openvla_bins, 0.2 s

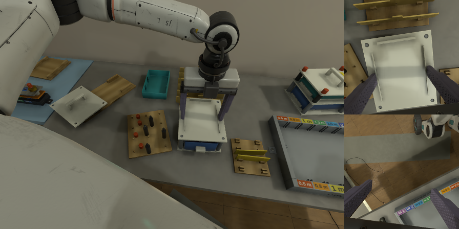R 497 212 185, 0 62 78, -69 -56 45, 128. L 95 3 513, 0 62 78, 100 5 -4, 109. Base. Head 29 52. Camera 495, 0 -62 -78

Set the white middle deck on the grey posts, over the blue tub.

128 128 128 128 128 128 255 128 131 132 128 128 128 201 128 128 128 128 128
